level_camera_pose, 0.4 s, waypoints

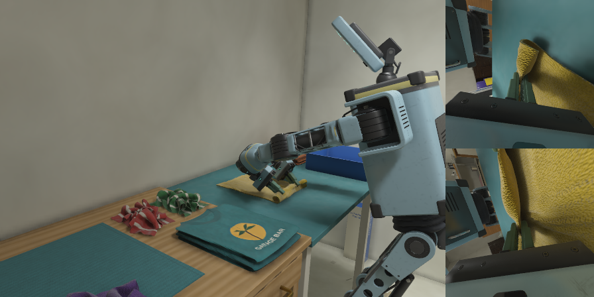R 360 553 1560, 51 56 -65, -44 82 36, 8. L 269 553 1451, 75 56 -34, -45 82 35, 6. Base. Camera 1381, 0 24 97, 100 -2 0
R590638640551556435456582536008 L567638613575556466455582535006 B500500500

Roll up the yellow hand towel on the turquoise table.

R588638642550558436454581537007 L565638615574558467453580537004
